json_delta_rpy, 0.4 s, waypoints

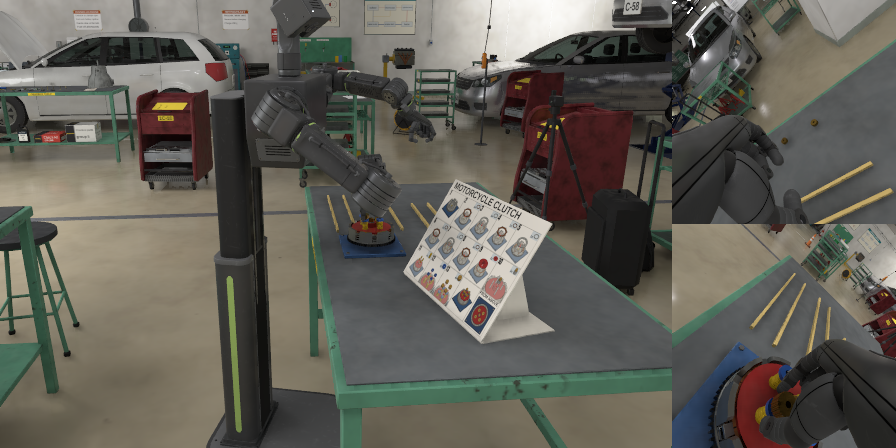R 243 128 962, 0 0 -100, -18 98 0, 15, tips 14 20 104, 13 59 106, 5 38 53, -9 36 47, -18 35 43. L 403 421 1138, 0 0 -100, -91 -42 0, 16, tips 14 -19 91, 14 -59 91, 5 -37 62, -8 -33 56, -18 -33 50. Base. Camera 474 -1608 1504, -17 94 -31, 98 18 0

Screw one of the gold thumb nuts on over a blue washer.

{"right": {"position": {"x": 14.5, "y": -9.0, "z": 0.1}, "grip": 0.26, "thumb": {"thumb_x": -1.0, "thumb_y": -4.4, "thumb_z": 0.0}, "index": {"index_x": -1.0, "index_y": 4.2, "index_z": 0.0}, "middle": {"middle_x": 0.0, "middle_y": -1.0, "middle_z": 8.0}, "ring": {"ring_x": 0.0, "ring_y": -1.0, "ring_z": 4.3}, "little": {"little_x": 0.9, "little_y": -1.3, "little_z": 5.6}}, "left": {"position": {"x": -0.8, "y": -0.6, "z": 0.6}, "rotation": {"roll": 0.1, "pitch": 0.0, "yaw": 0.0}, "thumb": {"thumb_x": 0.0, "thumb_y": 0.1, "thumb_z": 0.0}, "index": {"index_x": -0.4, "index_y": 0.3, "index_z": 0.0}, "middle": {"middle_x": 0.0, "middle_y": 0.0, "middle_z": 0.1}, "ring": {"ring_x": 0.0, "ring_y": 0.0, "ring_z": 0.1}, "little": {"little_x": 0.5, "little_y": -0.4, "little_z": -0.8}}, "base": {"forward": 0.1, "left": -0.2, "turn_left": 0.0}}
